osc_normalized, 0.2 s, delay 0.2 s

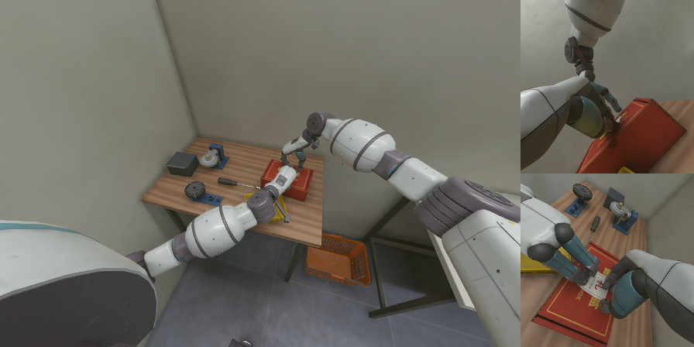R 760 106 103, 0 -21 -98, 5 98 -21, 23, tips 21 36 153, 30 77 154, 6 81 154. L 686 113 110, 76 6 -65, -64 26 -72, 0, tips 22 -49 153, 30 -63 155, 6 -63 154. Base. Head 22 46. Camera 137 30 682, 65 26 -72, 37 -93 0

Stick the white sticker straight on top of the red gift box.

[0.000, 0.000, 0.000, 0.000, 0.000, 0.000, 0.58, 0.000, 0.000, 0.000, -0.002, 0.008, 0.000, 0.000, 0.000, 0.000, 0.000, 0.000, 0.000, 0.000, 0.000, 0.000, 1.00, 0.000, 0.007, 0.001, 0.002, -0.007, 0.006, 0.000, 0.000, 0.000, 0.000, 0.000, 0.000, 0.000, 0.000]
